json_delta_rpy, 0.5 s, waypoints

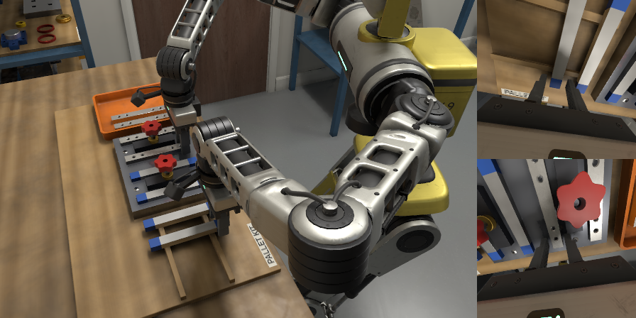R 446 -25 901, 0 0 -100, 34 -94 0, 31. L 361 203 891, 0 0 -100, 34 -94 0, 38. Base. Camera 340 728 1520, -2 -75 -67, -100 3 0

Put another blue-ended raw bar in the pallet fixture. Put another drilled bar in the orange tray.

{"right": {"position": {"x": -1.0, "y": 0.8, "z": 13.6}, "rotation": {"roll": 0.0, "pitch": -0.1, "yaw": 0.1}, "grip": 0.00}, "left": {"position": {"x": 0.1, "y": -0.1, "z": 11.0}, "grip": 0.00}}
